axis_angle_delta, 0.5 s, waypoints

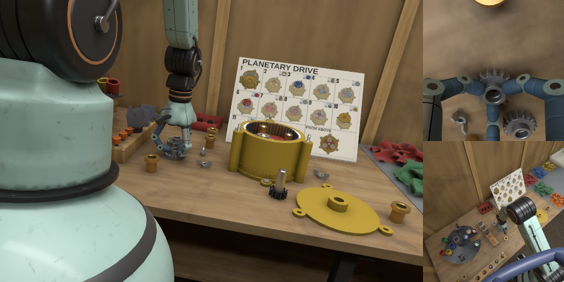R 405 -56 12, 0 1 -100, 76 65 0, 25, tips 0 -20 131, 18 10 131, -18 10 131. Base. Camera -333 -211 342, 93 7 -35, 12 -99 12

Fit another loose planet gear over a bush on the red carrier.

position: 0.0 -0.3 2.7; rotation: -0.36 0.36 -0.86 0.1; gripper: 1.0; thumb: 0.0 1.0 -0.5; index: -1.5 -0.8 -0.9; middle: 1.5 -0.7 -0.9
base: 0.0 0.0 0.0
